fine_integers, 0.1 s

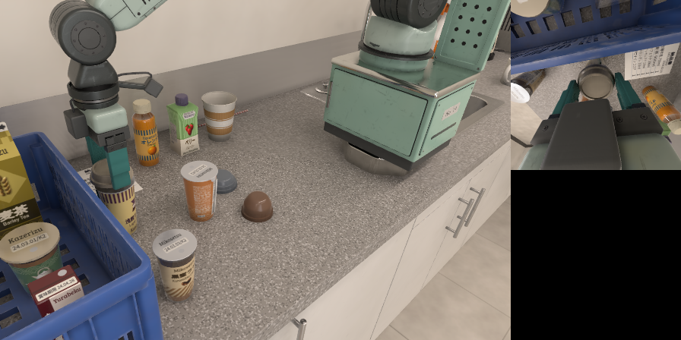R 631 -152 134, 0 0 -100, 0 -100 0, 69. Camera 809 387 492, -57 -60 -56, -75 66 5
63137,-15156,13410,31409,-9,15,6864

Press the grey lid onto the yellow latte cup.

62855,-15131,12810,31416,-13,1,6100
